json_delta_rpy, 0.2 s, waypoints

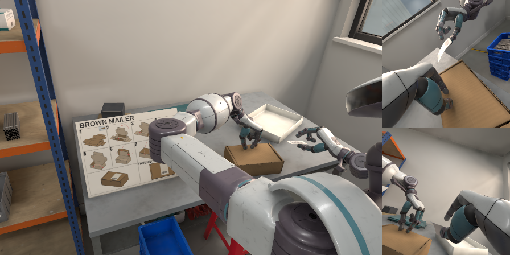R 656 -287 175, 76 38 -53, 58 -3 81, 10, tips 21 37 153, 23 79 154, 9 55 93. L 779 -110 93, -2 -1 -100, 8 100 -1, 4, tips 25 -40 153, 24 -75 154, 9 -54 92. Base. Camera -144 512 800, 81 -29 -51, -30 -95 6

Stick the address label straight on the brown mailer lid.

{"right": {"position": {"x": 0.8, "y": -0.4, "z": -0.3}, "thumb": {"thumb_x": 0.0, "thumb_y": 0.1, "thumb_z": 0.0}, "index": {"index_x": -0.3, "index_y": -0.8, "index_z": 0.1}, "middle": {"middle_x": 0.0, "middle_y": 0.0, "middle_z": 0.2}}, "left": {"position": {"x": 10.3, "y": -17.1, "z": -2.9}, "rotation": {"roll": -0.1, "pitch": -0.4, "yaw": -0.1}, "grip": 0.08, "thumb": {"thumb_x": -3.7, "thumb_y": 3.3, "thumb_z": 1.0}, "index": {"index_x": -0.5, "index_y": -4.0, "index_z": 1.3}}}
